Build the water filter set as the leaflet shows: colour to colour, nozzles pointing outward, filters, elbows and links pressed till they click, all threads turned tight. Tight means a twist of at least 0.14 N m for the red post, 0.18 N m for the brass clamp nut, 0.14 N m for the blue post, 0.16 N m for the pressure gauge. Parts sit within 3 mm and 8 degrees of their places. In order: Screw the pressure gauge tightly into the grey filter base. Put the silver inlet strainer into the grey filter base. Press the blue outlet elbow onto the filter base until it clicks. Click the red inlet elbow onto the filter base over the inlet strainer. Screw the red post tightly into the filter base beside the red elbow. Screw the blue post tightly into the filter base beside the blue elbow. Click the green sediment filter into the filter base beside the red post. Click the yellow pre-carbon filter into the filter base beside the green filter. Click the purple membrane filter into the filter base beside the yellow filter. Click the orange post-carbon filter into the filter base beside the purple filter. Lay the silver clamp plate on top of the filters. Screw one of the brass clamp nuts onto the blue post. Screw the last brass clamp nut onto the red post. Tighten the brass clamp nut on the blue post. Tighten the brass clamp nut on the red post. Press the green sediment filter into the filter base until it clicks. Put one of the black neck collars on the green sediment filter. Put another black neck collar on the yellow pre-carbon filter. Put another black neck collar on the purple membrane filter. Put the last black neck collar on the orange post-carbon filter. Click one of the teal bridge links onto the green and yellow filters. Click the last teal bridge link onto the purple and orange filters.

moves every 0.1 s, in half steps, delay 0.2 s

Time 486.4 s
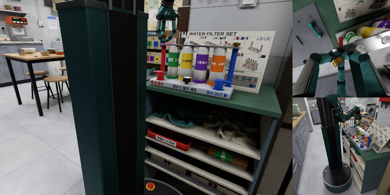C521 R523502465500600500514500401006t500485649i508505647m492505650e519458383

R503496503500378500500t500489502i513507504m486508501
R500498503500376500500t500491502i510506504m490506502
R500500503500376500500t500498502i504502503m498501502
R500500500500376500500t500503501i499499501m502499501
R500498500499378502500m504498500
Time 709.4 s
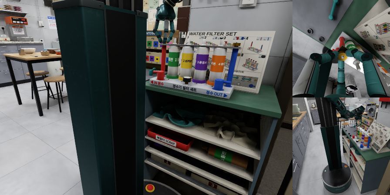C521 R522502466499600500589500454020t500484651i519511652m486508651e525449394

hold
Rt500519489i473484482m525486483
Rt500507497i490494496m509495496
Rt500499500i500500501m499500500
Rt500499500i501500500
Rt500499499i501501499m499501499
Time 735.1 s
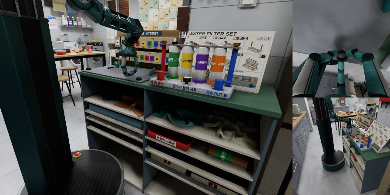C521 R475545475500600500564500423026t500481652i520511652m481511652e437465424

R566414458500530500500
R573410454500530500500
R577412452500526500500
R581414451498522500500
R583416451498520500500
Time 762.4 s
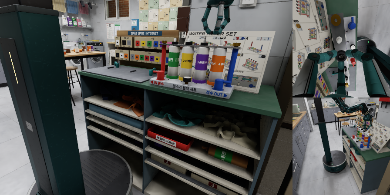C521 R574491433499600501404499470026t500479652i519511652m482511652e492440430

R504504499
hold
hold
R500500500
Ri487491493m513492494
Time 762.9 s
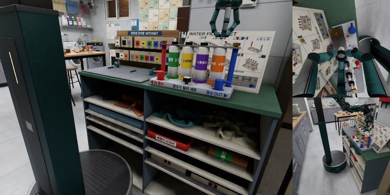C521 R579494430500600500402500480026t500479652i519511652m482511652e496435430

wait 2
R500500500
R502502499
R503504498
R503506498
R502512499
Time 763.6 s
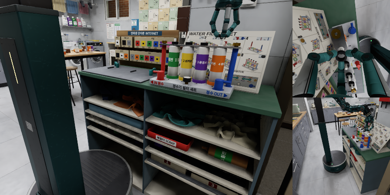C521 R579494430500600500402500480026t500479652i519511652m481511652e496435430

R500518500
R498522501
R498520501
R500520500
R500518500
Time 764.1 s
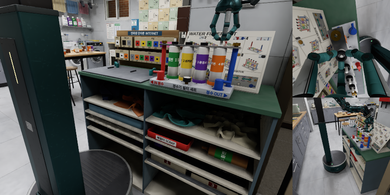C521 R579497430500600500402500480026t500479652i519511652m481511652e497434430

R500514500
R500512500
hold
Ri487491493m513491493
Ri487491493m513491493
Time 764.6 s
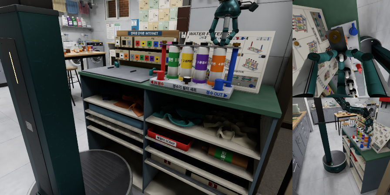C521 R579502430500600500402500480026t500479652i519511652m481511652e497433430

Ri487491493m513491493
Ri487491493m513491493
Ri487491493m513491493
Ri487491493m513491493
Ri487491493m513491493
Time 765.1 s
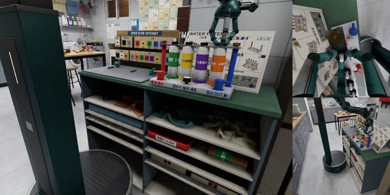C521 R579502430500600500402500480026t500479652i518511652m482511652e497433430

Rt500508497i490493495m510493495
Rt500503499i497498499m503498499
Rt500499500i501500500m499500500
Rt500499500
Rt500498500i501501500m499501500
Rt500498500i502501500m498501500
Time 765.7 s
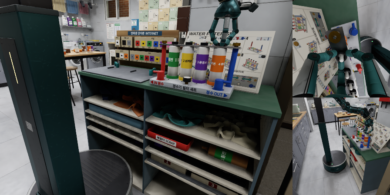C521 R579502430500600500402500480028t500478652i520511652m481511652e497433430

Rt500494500i505503500m494503500
Rt500494500i506503500m494504500
Rt500495500
Rt500497500
hold
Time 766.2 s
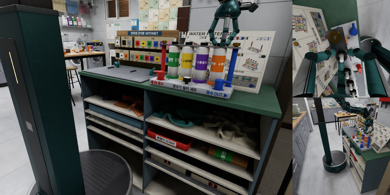C521 R580502430500600500402500480040t500472652i524514652m476514652e497433430

hold
R500494500
R500478500i501500500
R496460505500496500500
R482450527500482500500
R463452553500466500500
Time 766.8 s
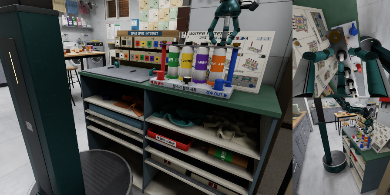C521 R580500430500600500402500480045t500469652i527515652m473516652e497434430

R446466581500450500500
R435480601500440500500t500502500i498499500m502499500
R432496610500434500500i498499499m503499499
R434510611500434500500t500505499i493496498m508496498
R436526610501436502500t500500501i500500501m501500500
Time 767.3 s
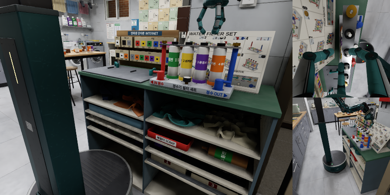C521 R569490445501600500414501449045t500469652i527516652m473515652e488443435

R436538607501436502500t500504499i495497499m505497499
R434548599500436500500t500500501i501500501m498501501
R431556591500436500500t500504499i496498499m504498499
R425562583501436502500t500499501i501501501m498501501
R419566570501434502500
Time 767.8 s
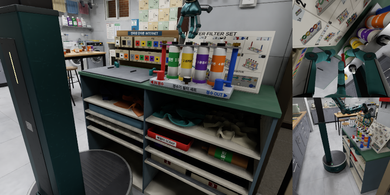C521 R552497473501600500458500409035t500473652i522513652m479512651e480449444

R414572555502434499500
R409576541500434500500
R406576529501434502500
R406576521501436502500
R413572514500442500500
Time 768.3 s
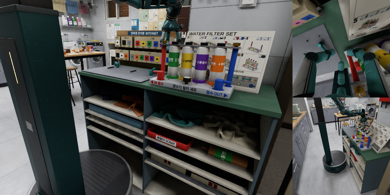C521 R531515490501600500516500401037t500473653i523513652m477513652e471454449

R426562508500450500500
R448548505499464503500
R469536504499476503500
R489518502
R497506499
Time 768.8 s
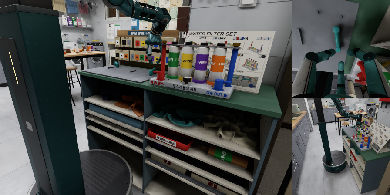C521 R510533494500600500560500420037t500473653i523513652m477513652e464457451

R500500500500500500500
hold
hold
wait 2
R499516498
R497534499
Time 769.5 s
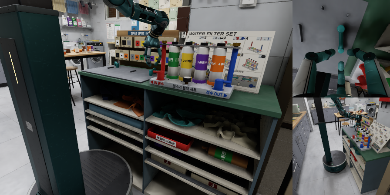C521 R508535494500600500564500423037t500473653i523513652m477513652e464457451

R497542499500502500500
R498538501t500504500i498499500m502499500
R500528500t500506500i496498500m504498500
R500518500t500506500i496497500
R500508500t500506500i496497500m504498500
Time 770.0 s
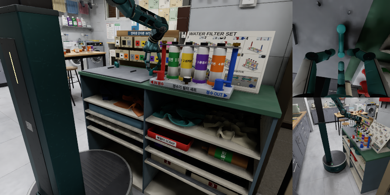C521 R508543494500600500563500423036t500473653i523513652m477513652e467455453

Rt500506500i496497500m504498500
Rt500506500i496497500m504498500
Rt500506500i495497500m504498500
Ri498499500m504498500
Rt500500499i500500499m502499500
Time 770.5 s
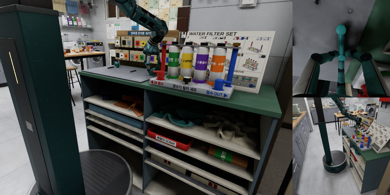C521 R508545494500600500563500423021t500483653i517510653m483510652e468454454

Rt500509495i490494494m509495495
Rt500516492i481489489m517490490
hold
hold
R500486500t500514493
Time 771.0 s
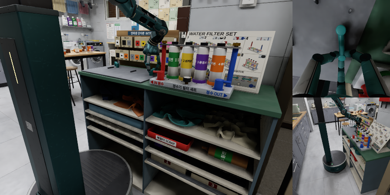C521 R508545494500600500563500423016t500486652i515509652m486508652e468454453

R502472499500504500500
R506462498500518500500
R509458496500534500500
R522442493500548500500
R533426488500558500500
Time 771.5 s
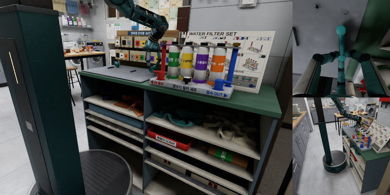C521 R509539494500600500557500418015t500486652i515509652m486508652e465457451

R543410481500562500500
R547402476500564500500t500516492i480488489m518490489
R552396470500564500500t500518491i478487487m521489487
R552398466498564501500t500519489i476486484m523487485
R551402457498566501500
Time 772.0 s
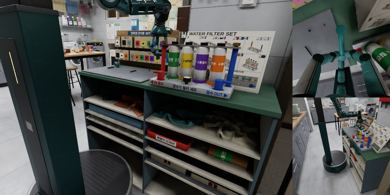C521 R518517489500600501507501400015t500486652i515509652m486508652e459460446

R548410446500566500500m522488485
R546418431500564500500m522488485
R541428420500564500500
R532446414498564501500
R522466414498562501500
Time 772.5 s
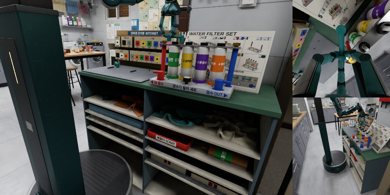C521 R531493475500600501450501413015t500487652i515509652m486508651e462459443

R512484439498556501500
R504498466499548498500t500516491i479487487m520490488
R501506487499534498500t500518490i477486485m521489486
R501508497498522501500t500513493i483490490m516492491
R500506500498512501500m516492491
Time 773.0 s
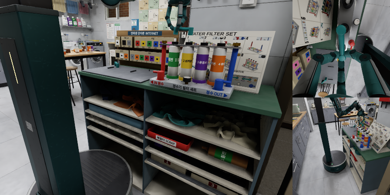C521 R535487459500600501414501448015t500487652i515509652m486508652e463459439

Rm516492491
Rm516492491
hold
hold
hold
hold
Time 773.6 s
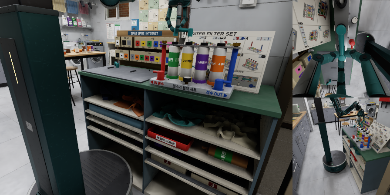C521 R536488459500600500411500455015t500486652i515509652m486508652e462460439

R501502502499504498500
R501504502499506498500i482489490m516492491
R501508502i482489490m516492491
R501512502500504500500i482489490m516492491
R499514503i482489490m516492491
R500514500i482489490m516492491
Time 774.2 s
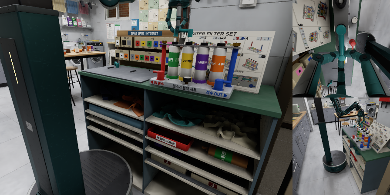C521 R536489459501600500410500457015t500486652i515509652m486508652e461460440

R500514500i482489490m516492491
R500514500i482489490m516492491
R500514500i482489490m516492491
R500512500t500510495i486492493m513494494
Rt500504498i495497498m504498498
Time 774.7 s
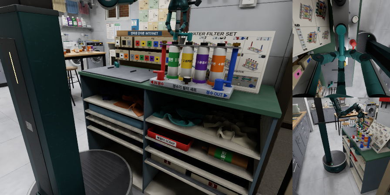C521 R536493459500600500409500458015t500486652i515509652m486508652e460461439

R500502500t500499500i501500500m499500500
Rt500499500
R500498500t500498500i501501500m499501500
R500492500t500498500i502501500m498501500
R500484500t500493500i505503500m495503500
R500476500t500493500m494503500
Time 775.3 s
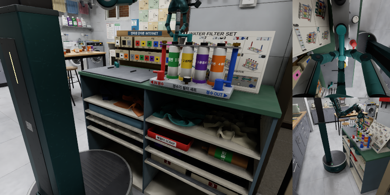C521 R536494459501600500409500458020t500484653i517510653m484509652e459461439

R502474499500498500500t500497500i500500499m499501500
R505482497500484500500i498499500m502499500
R508492494500470500500t500504500i497498500m502499500
R516498492500462500500t500506500i496498500m504498500
R523500487501462502500i495497500m504498500
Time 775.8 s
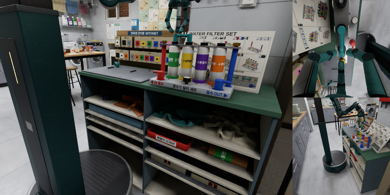C521 R536489459501600500411501455029t500478653i520511652m480511652e462460439

R524500486501462502500t500506500i495497500m504498500
R522500486500462500500t500506500i495497500m504498500
R517500489500460500500t500506500i495497500m504498500
R513500494500464500500t500506500i495497500m504498500
R507500496500478500500t500506500i495497500m504498500
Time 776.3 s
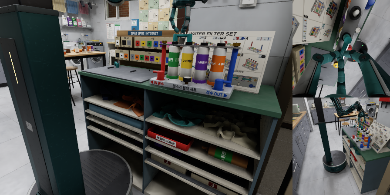C521 R541489456500600500431500427014t500487653i514508653m485509652e468457437

R503500498500492500500t500505500i495497500m504498500
Ri495497500m504497500
Ri495497499m504497500
R498500501m505497500
Rt500503498m504498499
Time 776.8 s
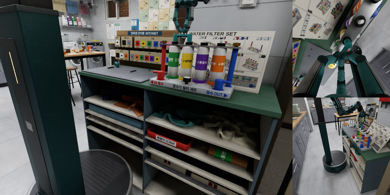C521 R543489455500600500445500416002t500493654i508505654m490506653e472455436

Rt500506497i492495496m505497497
Ri492496496
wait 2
R500504500
R497508499
R497512499m505497497
R497514499499500503500t500505497
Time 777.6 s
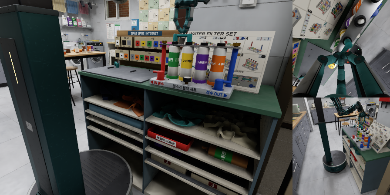C521 R543490455500600500445500416000t500493653i507504654m492504653e472455436

R497518499
R496520501t500505497i494497496
R496522501t500505497i495497497
R494524502
Rt500504498i495497498
